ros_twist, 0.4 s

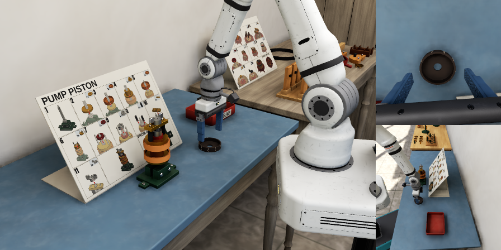R 382 -181 56, 0 0 -100, 47 88 0, 90. Base. Camera 260 999 647, 15 -89 -43, -99 -17 0

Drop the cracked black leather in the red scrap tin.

twist: {linear: {x: -0.002, y: -0.005, z: -0.051}, angular: {x: 0.00, y: 0.00, z: 0.00}}
gripper: {position: 0.090}
cmd_vel: {linear: {x: 0.000, y: 0.000}, angular: {z: 0.000}}
